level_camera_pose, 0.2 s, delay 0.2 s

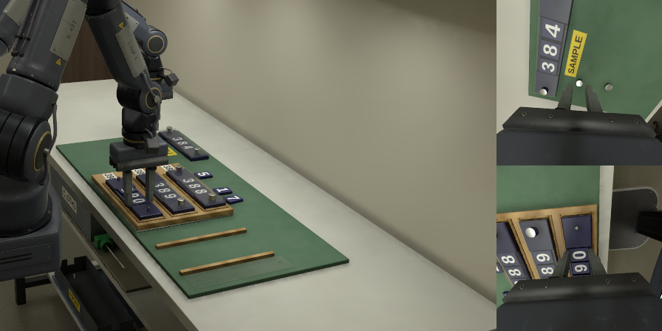R -189 681 1528, 0 100 0, -87 0 -48, 35. L -216 670 1952, 0 100 0, -78 0 -63, 24. Base. Camera 726, 2 36 93, 100 -6 0
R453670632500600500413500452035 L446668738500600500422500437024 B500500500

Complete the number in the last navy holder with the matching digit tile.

R453670632500600500413500452050
